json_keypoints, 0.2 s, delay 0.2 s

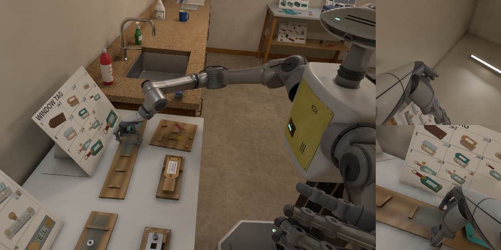R 728 -202 24, 5 29 -96, 99 -12 1, 32, tips 14 17 124, 16 84 125, 7 47 80, -10 43 71. L 341 427 492, 80 -60 3, -55 -75 -37, 104, tips 9 10 133, 25 -112 135, 7 -113 135, -11 -113 131. Base. Camera 508 642 765, -3 -80 -59, -100 -1 6
{"right": {"points": [721.8, -236.4, 138.9, 701.9, -199.0, 23.7, 753.6, -205.4, 24.5], "thumb": [14.0, 17.2, 124.2], "index": [16.5, 84.4, 125.4], "middle": [6.8, 46.7, 79.8], "ring": [-10.3, 43.4, 71.2]}, "left": {"points": [245.1, 498.8, 487.5, 307.3, 380.4, 468.9, 374.9, 473.4, 514.4], "thumb": [8.8, 9.9, 133.1], "index": [24.9, -112.5, 134.8], "middle": [6.5, -112.5, 135.3], "ring": [-11.4, -113.2, 131.3]}, "base": [0.0, 0.0, 0.000]}

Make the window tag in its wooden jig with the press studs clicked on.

{"right": {"points": [722.1, -234.8, 132.3, 701.7, -198.2, 16.8, 753.6, -204.6, 17.4], "thumb": [14.6, 17.0, 124.3], "index": [16.5, 84.5, 125.4], "middle": [6.8, 46.7, 79.9], "ring": [-10.3, 43.4, 71.3]}, "left": {"points": [245.0, 498.6, 487.5, 307.2, 380.2, 468.9, 374.8, 473.2, 514.4]}}
